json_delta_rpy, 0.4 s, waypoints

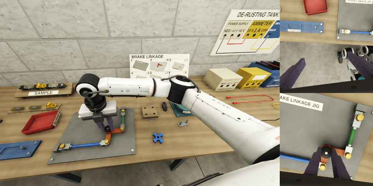R 421 56 830, 0 0 -100, -12 -99 0, 29. L 340 380 1057, 0 0 -100, 0 -100 0, 128. Base. Camera 151 -25 1260, 73 -22 -65, -29 -96 0

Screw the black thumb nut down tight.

{"right": {"position": {"x": 0.2, "y": 1.0, "z": 0.1}, "rotation": {"roll": 0.0, "pitch": 0.0, "yaw": -53.4}, "grip": 0.00}, "left": {"position": {"x": 0.1, "y": 0.2, "z": -0.1}}}
